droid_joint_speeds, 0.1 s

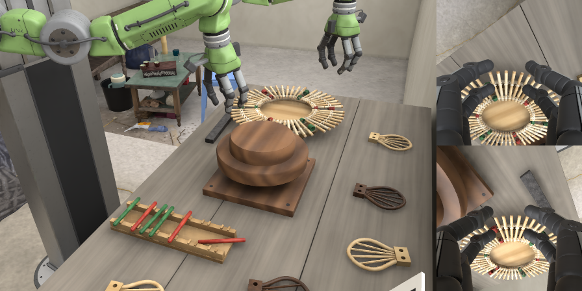R joints -43 -4 69 42 140 124 23, 432 150 123, 5 13 -99, -92 39 0, 39, tips 18 -28 147, 18 28 147, -18 28 147, -18 -28 147. L joints 31 39 28 34 137 125 -98, 580 501 126, 1 0 -100, 92 -39 1, 40, tips 18 28 146, 18 -28 146, -18 -28 146, -18 27 146. Torso joints 735. Base. Camera 929 -579 537, -50 69 -52, 82 57 -4

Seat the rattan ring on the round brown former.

[-0.01, -0.03, 0.02, 0.01, 0.00, 0.01, 0.00, 0.69, 0.000, 0.000, 0.000, 0.000, 0.000, 0.000, 0.000, 0.000, 0.000, 0.000, 0.000, 0.000, 0.00, -0.01, 0.01, 0.01, 0.00, 0.01, 0.00, 0.68, 0.000, 0.000, 0.000, 0.000, 0.000, 0.000, 0.000, 0.000, 0.000, 0.000, 0.000, 0.000, -0.032, 0.000, 0.000, 0.00]
